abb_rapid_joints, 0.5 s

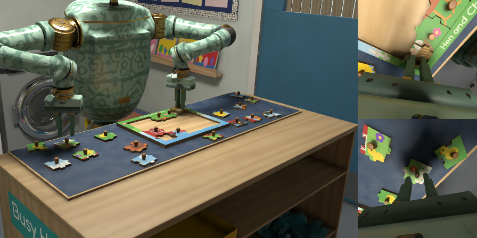R joints 75 87 -76 126 -128 97 52, 367 -394 56, 0 0 -100, -67 -74 0, 28. L joints 97 35 -100 125 -130 99 -13, 380 111 49, 0 0 -100, -96 -27 0, 11. Torso joints 264. Base. Camera 1515 -1016 560, -67 66 -34, 70 72 3
T_ROB_R: MoveAbsJ [74.6,87.4,-75.6,126.3,-127.6,97.3,52.1], vmax, fine, tool0;
T_ROB_R: g_MoveTo 28.4;
T_ROB_L: MoveAbsJ [97.1,34.8,-99.9,125.4,-129.7,98.6,-12.9], vmax, fine, tool0;
T_ROB_L: g_MoveTo 11.4;
Set_torso [264.4];
Set_base [0.0,0.0,0.0];

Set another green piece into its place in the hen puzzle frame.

T_ROB_R: MoveAbsJ [72.0,86.3,-77.2,125.1,-128.6,93.1,54.2], vmax, fine, tool0;
T_ROB_L: MoveAbsJ [96.2,34.6,-100.5,125.1,-130.7,97.9,-12.5], vmax, fine, tool0;
T_ROB_L: g_MoveTo 0.0;
